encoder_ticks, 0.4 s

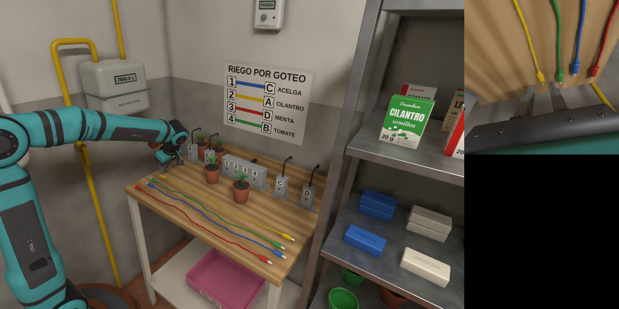R joints -3 -3 114 27 71 -101, 602 120 55, -3 42 -90, -100 -7 0, 30. Camera 23 -747 654, 69 56 -46, 64 -77 2
2018,2019,3343,2352,2860,902,30

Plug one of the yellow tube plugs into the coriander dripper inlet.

2016,2019,3346,2352,2856,901,30
